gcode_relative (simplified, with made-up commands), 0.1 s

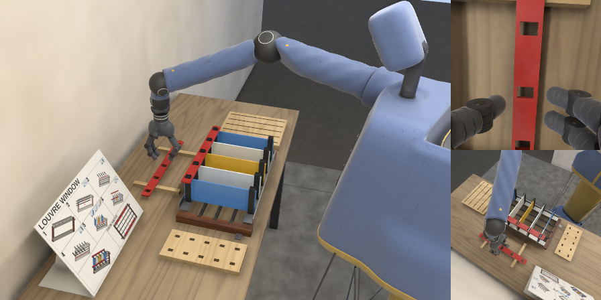R 969 5 78, -1 0 -100, 92 39 -1, 44, tips 0 -34 176, 15 32 178, -15 32 178. Base. Camera -242 1155 1213, 51 -66 -55, -78 -62 3

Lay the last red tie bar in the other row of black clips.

G4 P0
